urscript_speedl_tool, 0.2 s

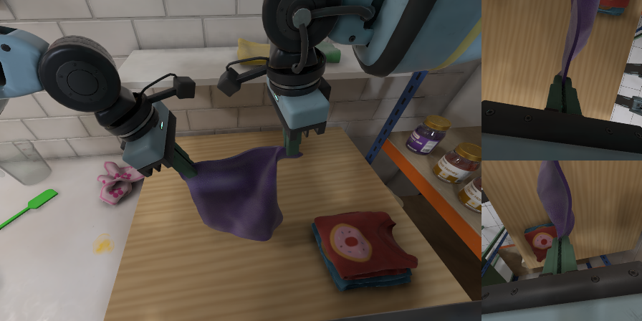R 87 239 277, 15 98 11, -18 -8 98, 2. L -95 287 268, 40 91 13, 15 8 -99, 3. Base. Head -6 45. Camera 1394, 0 70 71, 100 0 0

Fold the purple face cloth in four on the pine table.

speedl(in_tool([0.020, -0.012, 0.031, 0.00, -0.04, 0.19]), a=5) # right
rq_move(253) # right
speedl(in_tool([-0.042, 0.012, -0.039, 0.03, -0.50, 0.12]), a=5) # left
rq_move(249) # left
set_base([0.000, 0.000, 0.00])
set_head([0.00, 0.00])
